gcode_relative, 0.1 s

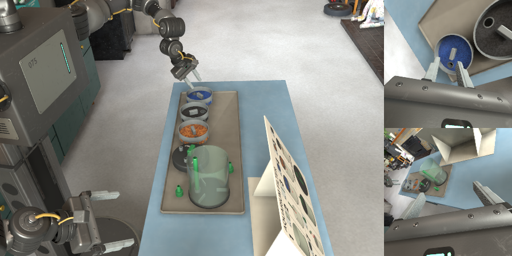R 447 -322 239, 57 66 -49, 55 -75 -37, 110. L 413 529 109, 35 27 -90, -56 -71 -43, 38. Camera 779 -793 901, -23 76 -60, 97 24 -6

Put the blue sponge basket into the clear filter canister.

T2 G91 G1 X1.4 Y1.6 Z-3.9 A-2.2 B3.1 C0.0 S37.5
